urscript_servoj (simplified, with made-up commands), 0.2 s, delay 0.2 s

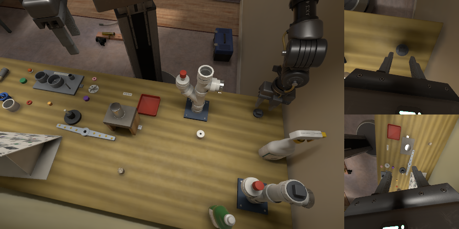R joints 143 33 -118 122 -71 39 94, 420 -239 424, 0 0 -100, 99 -17 0, 55. L joints 90 27 -123 61 -60 16 90, 628 342 74, 0 0 -100, 63 78 0, 44. Torso joints 751. Base. Camera 835 -141 723, -42 15 -89, 36 93 -1
right: servoj([2.5002, 0.5837, -2.0513, 2.1351, -1.2320, 0.6760, 1.6472])
right: rq_move(126)
left: servoj([1.5707, 0.4632, -2.1461, 1.0666, -1.0523, 0.2707, 1.5661])
left: rq_move(153)
set_torso([0.751])
set_base([0.000, 0.000, 0.0000])

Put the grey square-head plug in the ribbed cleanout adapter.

right: servoj([2.5011, 0.5849, -2.0509, 2.1370, -1.2319, 0.6759, 1.6482])
left: servoj([1.4866, 0.4276, -2.1529, 0.9803, -1.0032, 0.2542, 1.5428])
set_base([0.000, 0.000, -0.0002])
